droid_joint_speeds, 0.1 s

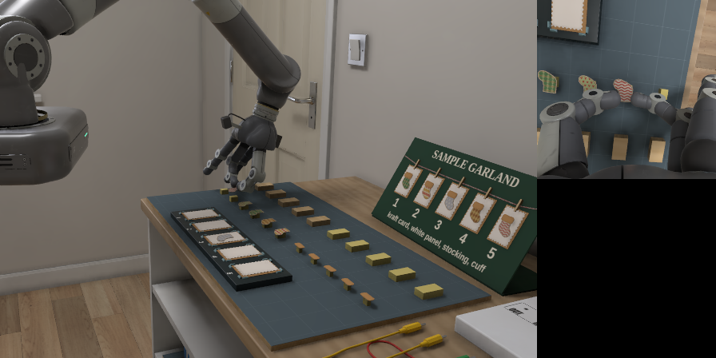R joints -49 55 -20 85 4 78 -113, 467 336 43, -36 -10 -93, -34 94 3, 13, tips 0 -21 158, 30 114 166, 0 16 161, -30 108 169. Torso joints 819. Base. Camera 334 -977 427, 15 95 -26, 99 -15 2

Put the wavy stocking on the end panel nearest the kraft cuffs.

[0.04, -0.21, -0.21, 0.42, 0.09, -0.14, -0.29, 1.00, 0.000, 0.000, 0.000, 0.000, 0.000, 0.000, 0.000, 0.000, 0.000, 0.000, 0.007, -0.012, -0.004, 0.000, 0.000, 0.00]
